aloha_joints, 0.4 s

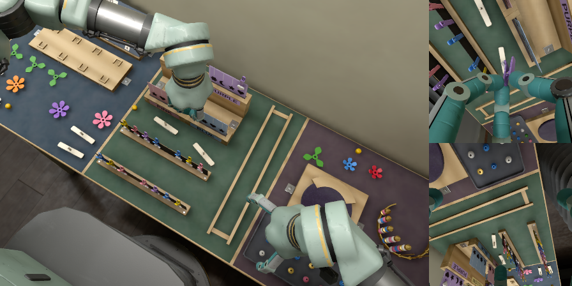R joints 79 59 -75 136 -125 106 94, 366 -219 199, 6 17 -98, -62 78 9, 135, tips 0 -76 146, 65 37 147, -65 38 146. L joints 102 19 -108 95 -106 91 46, 503 63 197, 0 1 -100, 100 1 0, 3, tips 0 19 145, 6 -1 145, -4 0 145. Torso joints 409. Base. Camera 224 -139 897, 32 16 -93, 51 -86 3
[1.788, 0.338, -1.882, 1.655, -1.853, 1.583, 0.805, 0.02, 0.000, 0.019, 0.145, 0.006, -0.001, 0.145, -0.004, 0.000, 0.145, 1.370, 1.037, -1.311, 2.371, -2.188, 1.848, 1.637, 0.95, 0.000, -0.076, 0.146, 0.065, 0.037, 0.147, -0.065, 0.038, 0.146, 0.409, 0.000, 0.000, 0.000]

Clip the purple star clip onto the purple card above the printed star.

[1.794, 0.107, -1.908, 1.063, -1.748, 1.698, 0.398, 0.17, 0.000, -0.003, 0.132, -0.024, 0.014, 0.118, 0.027, 0.015, 0.117, 1.371, 1.037, -1.311, 2.372, -2.188, 1.849, 1.638, 0.95, 0.000, -0.076, 0.146, 0.065, 0.037, 0.147, -0.066, 0.038, 0.146, 0.409, 0.000, 0.000, 0.000]
